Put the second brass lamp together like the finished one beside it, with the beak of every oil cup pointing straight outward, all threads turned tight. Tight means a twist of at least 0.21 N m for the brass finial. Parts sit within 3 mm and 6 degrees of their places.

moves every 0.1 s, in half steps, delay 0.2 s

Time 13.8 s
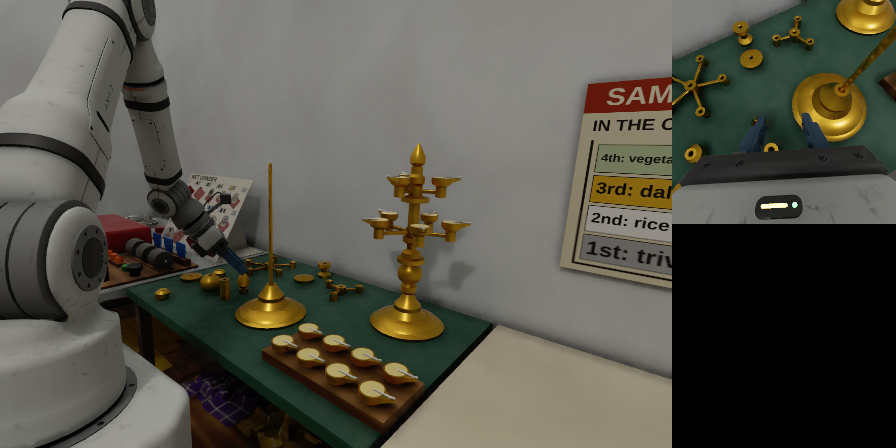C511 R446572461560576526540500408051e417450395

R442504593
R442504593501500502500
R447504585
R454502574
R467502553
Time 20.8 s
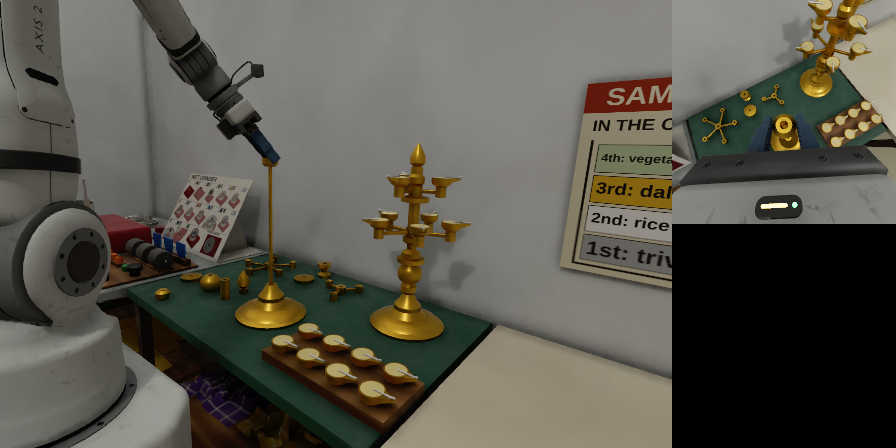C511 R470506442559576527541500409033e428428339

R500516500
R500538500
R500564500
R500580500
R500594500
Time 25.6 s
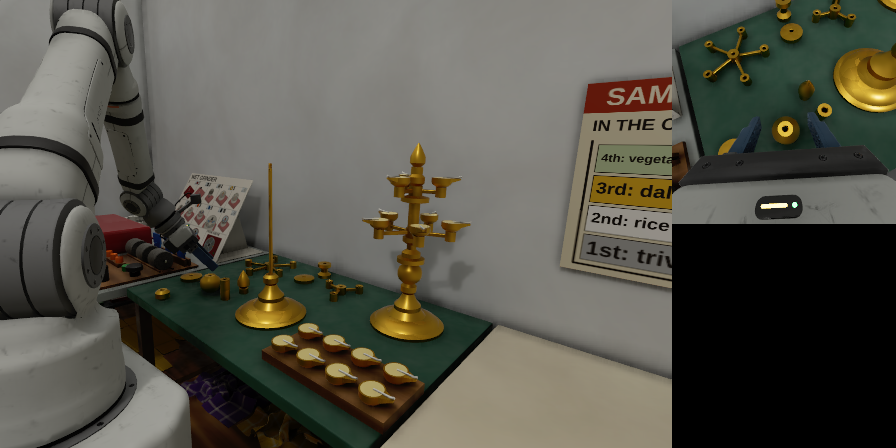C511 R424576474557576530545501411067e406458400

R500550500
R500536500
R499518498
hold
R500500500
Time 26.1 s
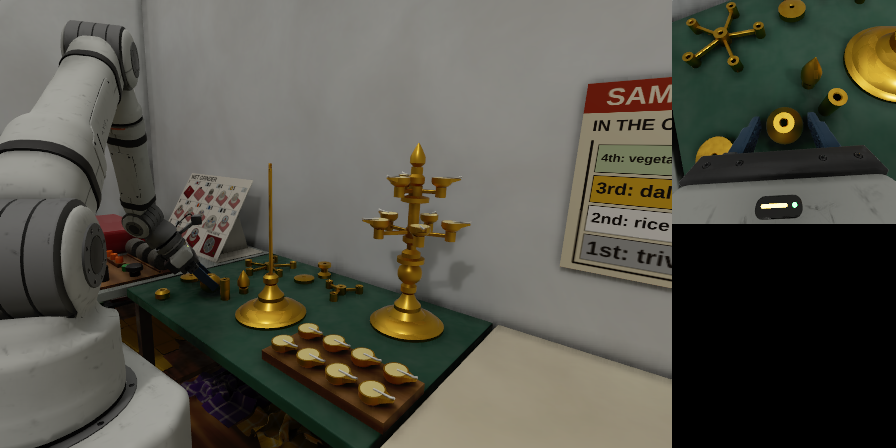C511 R424588474557576530545500411067e404465407

R500498500498500501471
hold
R500500500500500500500
hold
R500500500
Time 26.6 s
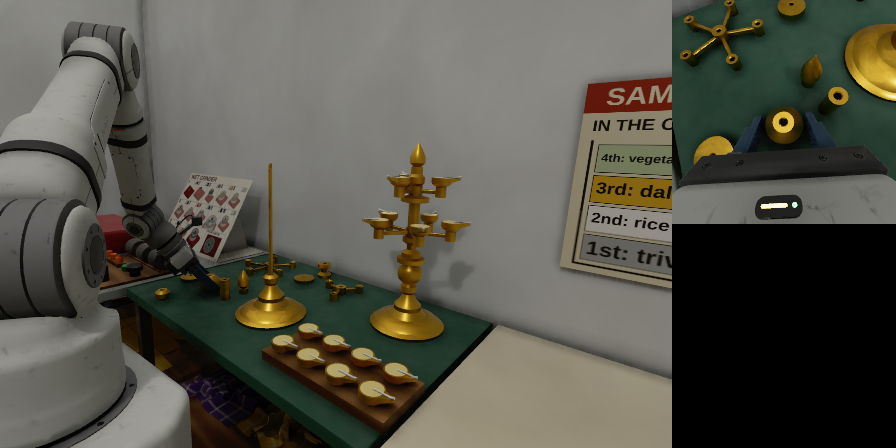C511 R424588474557577529545500411056e404466407

hold
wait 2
R502480499
R505458497
R511428491
R518406484
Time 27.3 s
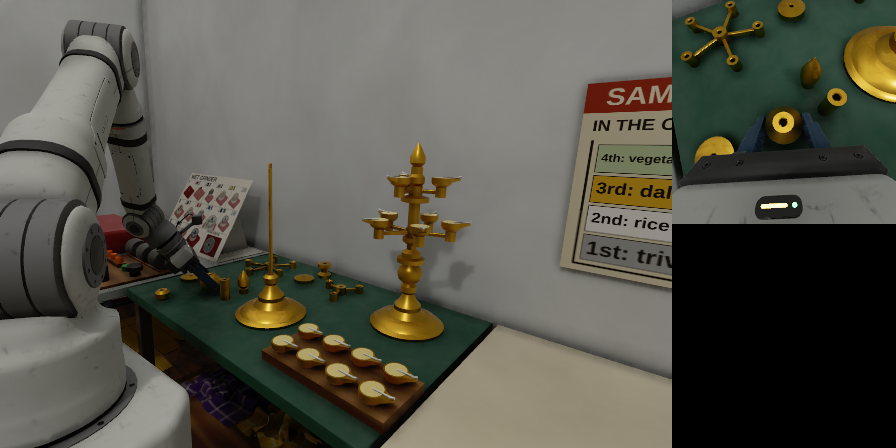C511 R424586474557577529545500411051e404465407

R527396476502502499500
R536394471
R541396467499502498500
R543396466499502498500
R543396464
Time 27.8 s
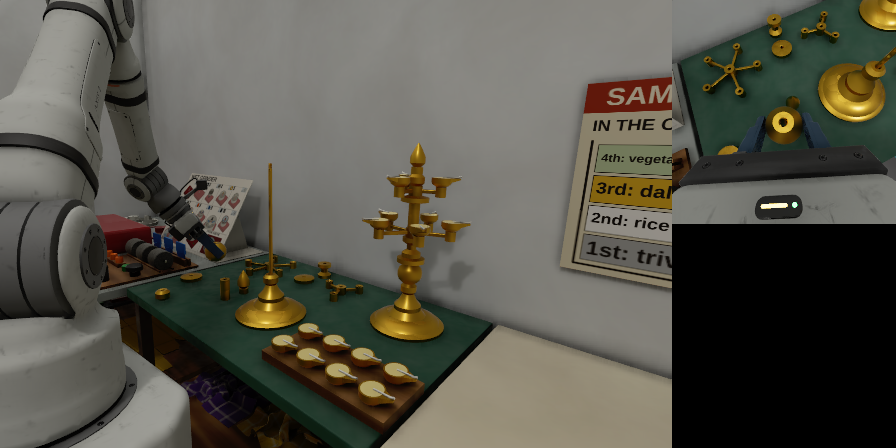C511 R431563468557577529545500411051e411450393

R543396464502502499500
R544396465
R546398464500502500500
R546398464
R546400464499502498500
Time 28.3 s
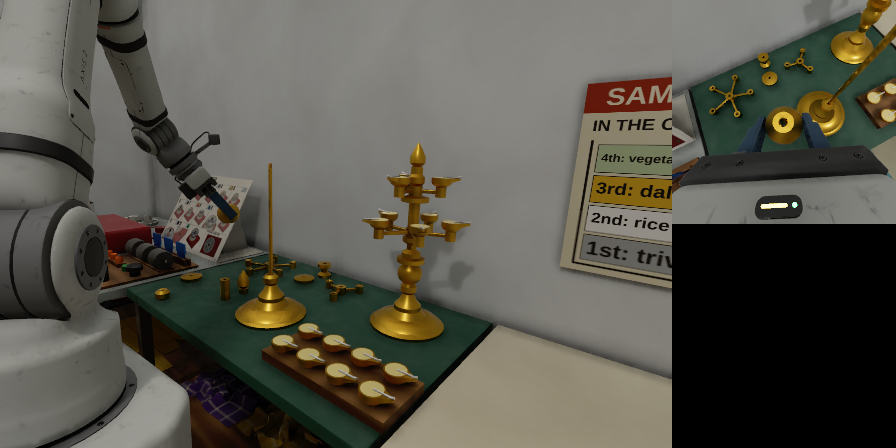C511 R442536459558576529544500410051e420436371

R548400463501504497500
R549402465
R555406463
R561416462500500500500
R562436466
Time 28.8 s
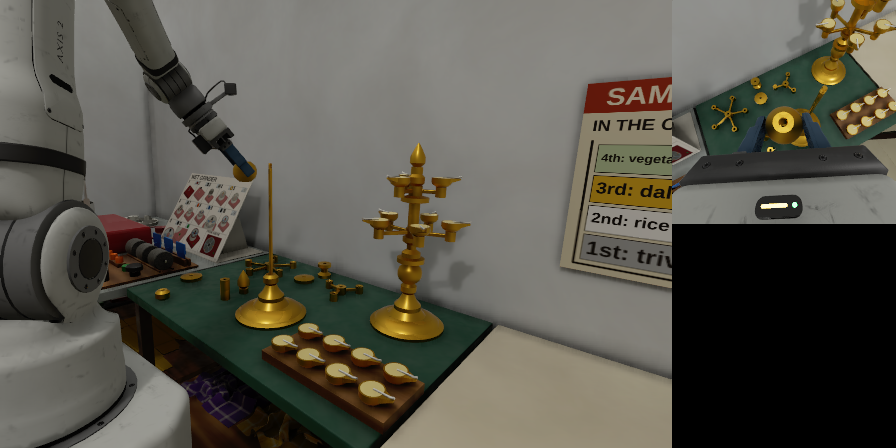C511 R455511449559576527542500409051e426430350

R555456471
R538478481
R523496488
R510502494
hold
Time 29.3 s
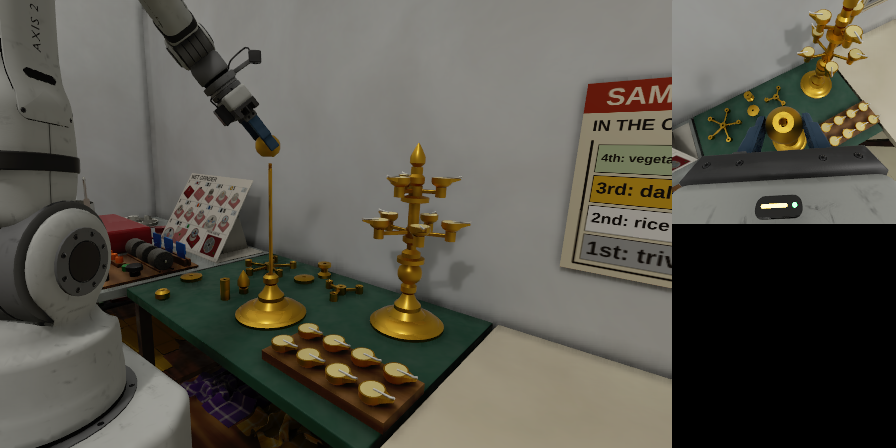C511 R469500442558576527542500409051e427428337

hold
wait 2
R500502500
R500506500
R500508500
R497508499
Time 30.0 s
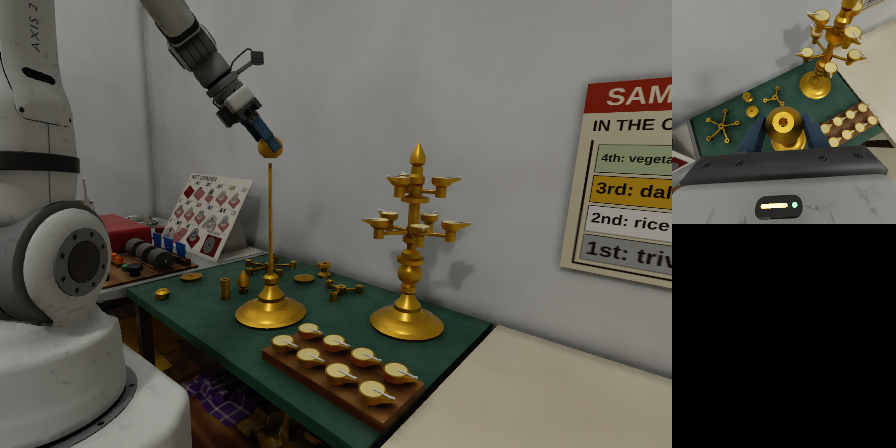C511 R469500442559576527542500409051e427428337

R497508499
R499508498
R499508498
R499508498
R500504500
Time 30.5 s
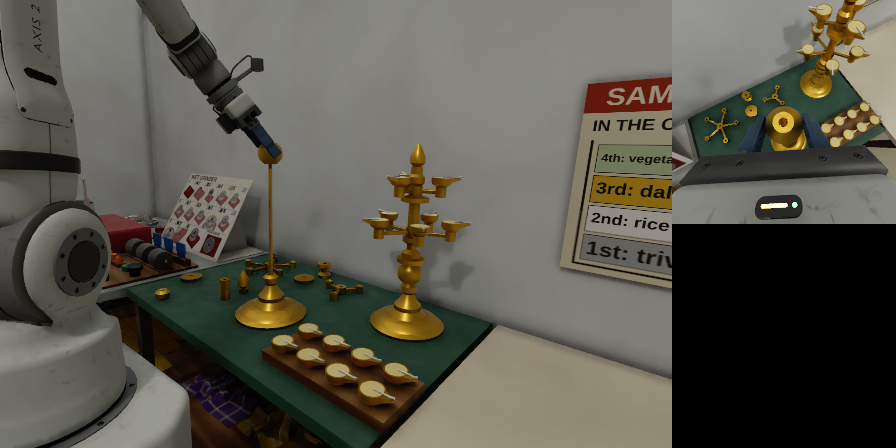C511 R469503442559576527542500409051e428428338

hold
hold
hold
R499516498
R499540498
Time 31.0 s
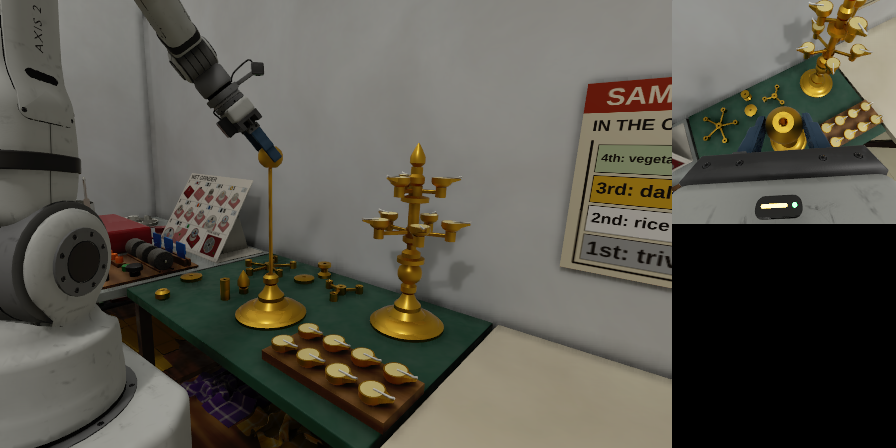C511 R469505442559576527542500409051e428428339

R500570500
R500588500
R499604498
R499610498
R499614498
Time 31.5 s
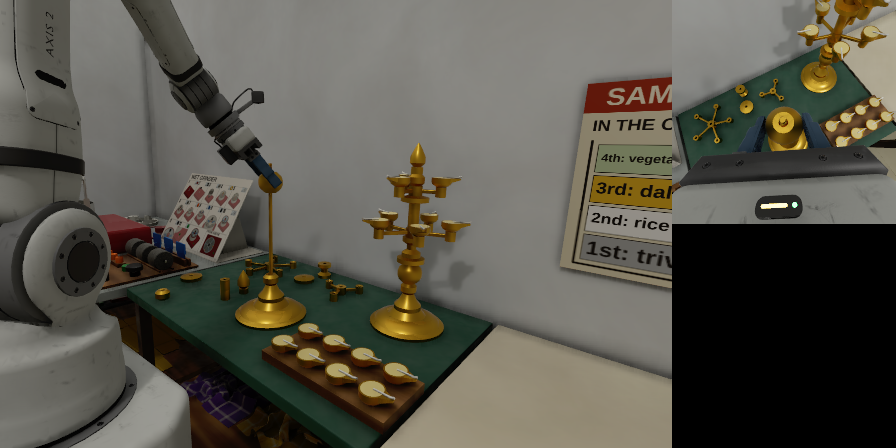C511 R470521442559576527542500409051e428429345

R499612498
R499610498
R499600498
R497582499
R499560498
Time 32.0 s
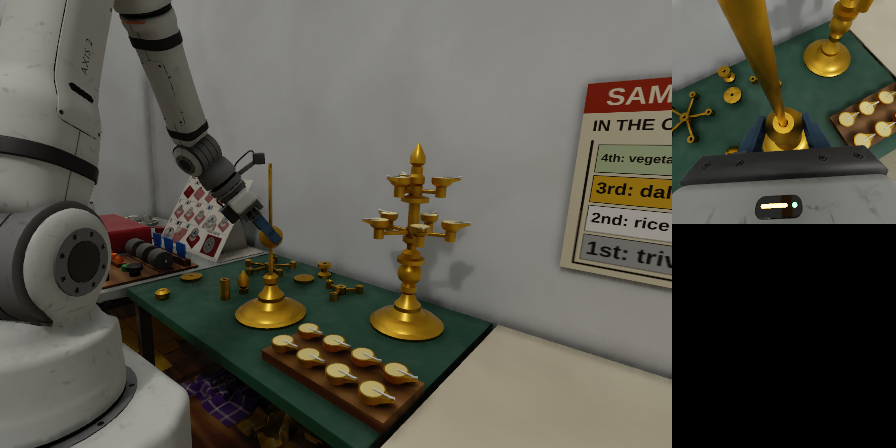C511 R470551442559576527542500409051e430434365

R499538498
R499522498
R499508498
R499502498500500500515
hold
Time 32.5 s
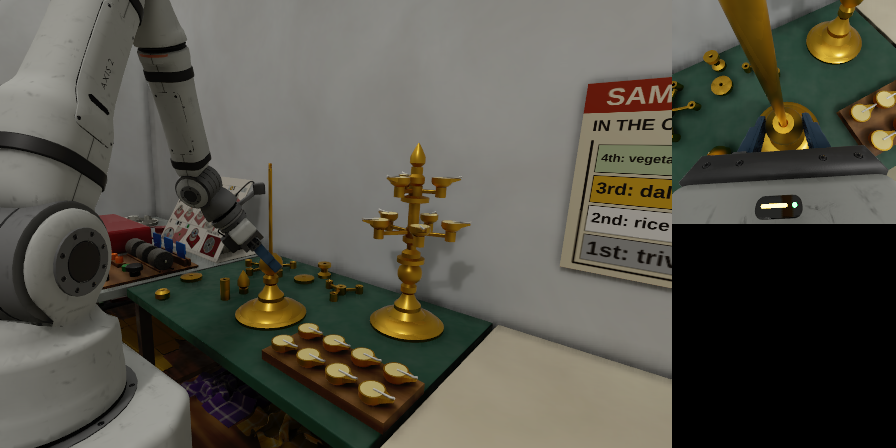C511 R469564442559576527542500409051e431439378

R499500498
hold
hold
hold
R488486496500502500500
R473470491500504500500
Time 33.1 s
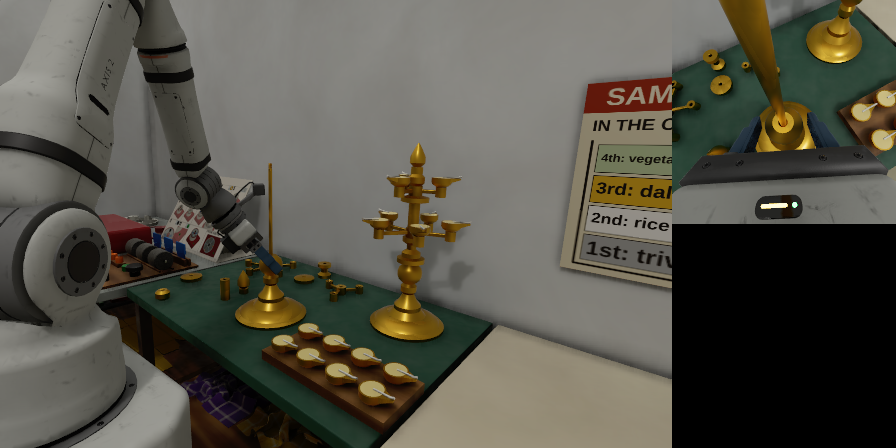C511 R469564442559576527542500409066e431440379

R459464495501506497500
R453468508501508497509
R452478537501510497500
R457488560501512497500
R471500575
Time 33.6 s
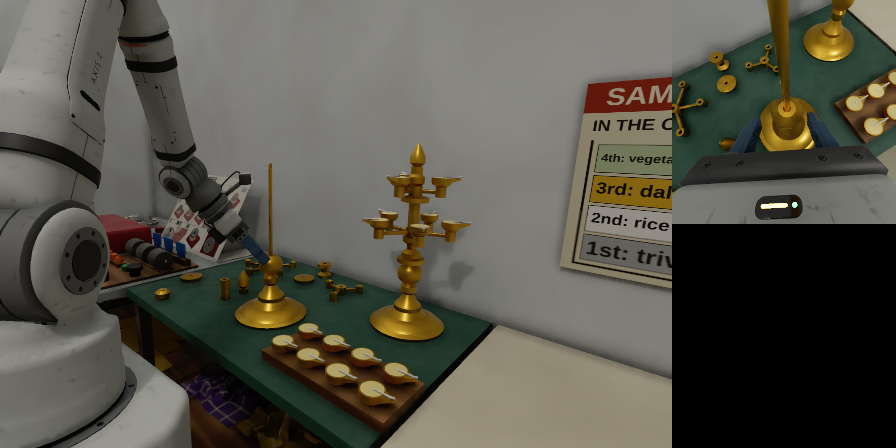C511 R462558441561575525538500408068e426437374

R491508581500504500500
R521516583
R547526586501500502500
R562534588501498502500
R567538588499496503500
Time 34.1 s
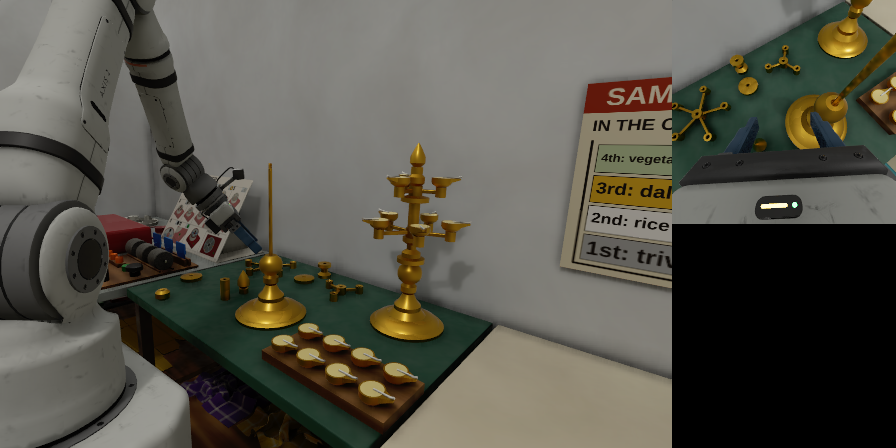C511 R457558460563575521532500405075e423444387

R568538587
R567538585501496502500
R563536579501496502500
R555530569500496500500
R542522552500496500500
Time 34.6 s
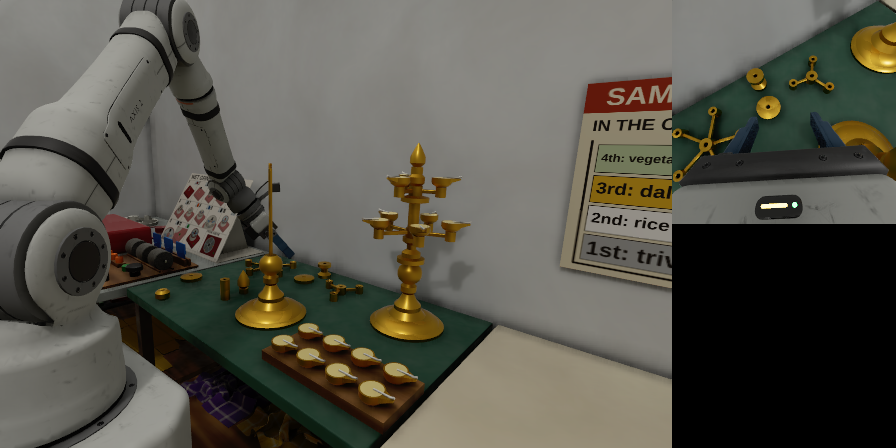C511 R474568483561576522534500406075e432458404

R529516536
R516506518
hold
hold
hold
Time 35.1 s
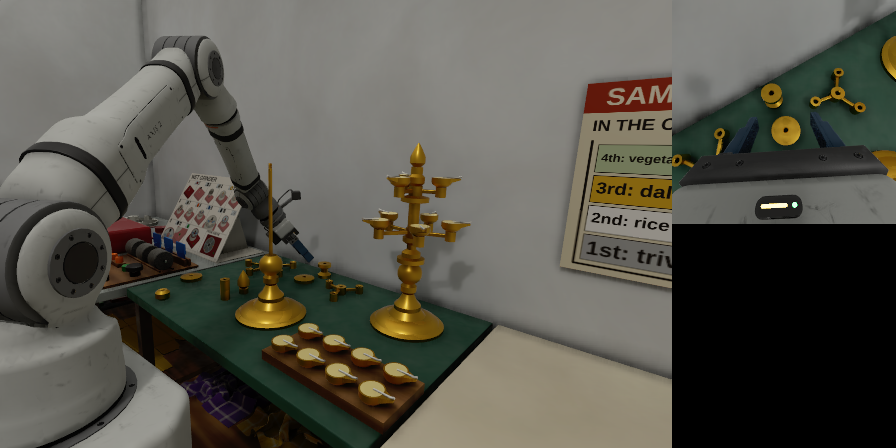C511 R484573495560577523536499407075e438468412

R499514498
R499532498
R499548498
R500554500
R500552500
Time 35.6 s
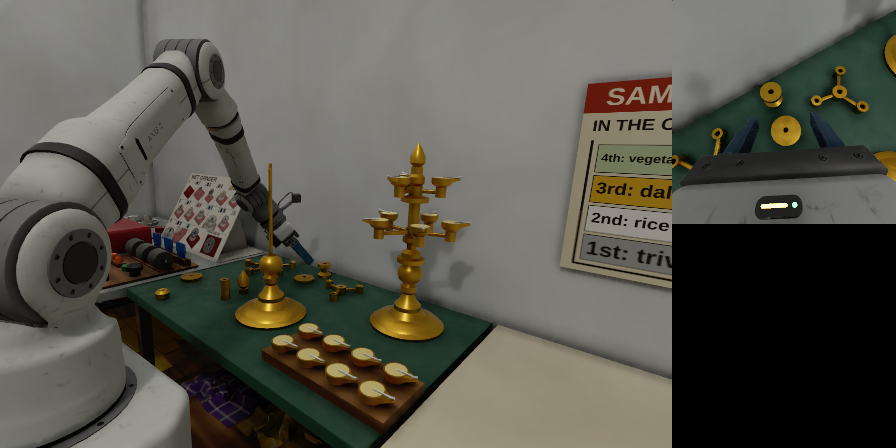C511 R484576495560576523536500407075e438470413

R500544500
R499532498
R501524497
R500512500
R500504500
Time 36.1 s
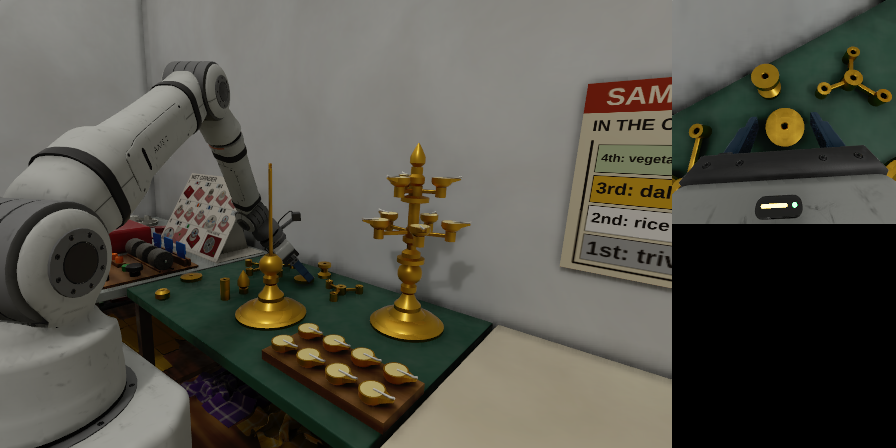C511 R484588495560576523536500407075e439477417

hold
R500500500500500500471
hold
hold
hold
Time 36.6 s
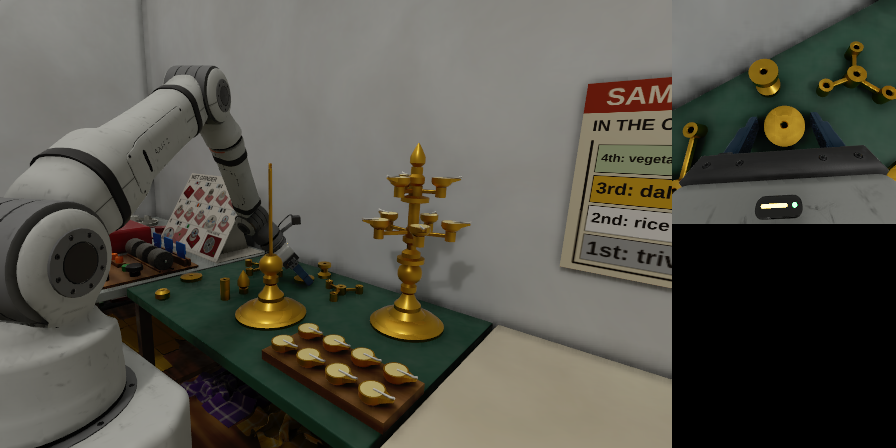C511 R484590495560576523536500407075e439478418

hold
hold
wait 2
R499478498
R499456494
R496426486
